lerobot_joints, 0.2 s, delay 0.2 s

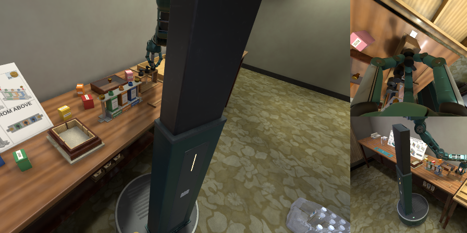R joints 33 34 54 35 -67 118, 549 -234 139, 0 0 -100, -93 -37 0, 16, tips 0 -18 152, 18 10 152, -9 5 153. Torso joints 838. Base. Camera -463 367 634, 61 -51 -61, -57 -82 12
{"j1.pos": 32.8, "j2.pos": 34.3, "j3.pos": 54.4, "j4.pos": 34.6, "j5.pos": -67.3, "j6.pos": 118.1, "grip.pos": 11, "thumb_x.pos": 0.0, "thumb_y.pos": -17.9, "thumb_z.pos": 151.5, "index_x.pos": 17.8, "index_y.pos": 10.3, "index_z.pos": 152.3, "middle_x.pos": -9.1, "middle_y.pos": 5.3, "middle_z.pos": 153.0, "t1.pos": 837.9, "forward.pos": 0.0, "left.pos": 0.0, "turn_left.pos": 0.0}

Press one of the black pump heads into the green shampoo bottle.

{"j1.pos": 32.7, "j2.pos": 34.1, "j3.pos": 56.9, "j4.pos": 34.1, "j5.pos": -68.9, "j6.pos": 119.4, "grip.pos": 0, "thumb_x.pos": 0.0, "thumb_y.pos": -10.4, "thumb_z.pos": 148.4, "index_x.pos": 6.1, "index_y.pos": 3.5, "index_z.pos": 146.6, "middle_x.pos": 3.2, "middle_y.pos": -1.9, "middle_z.pos": 145.1, "t1.pos": 837.8, "forward.pos": 0.2, "left.pos": 0.0, "turn_left.pos": 0.0}
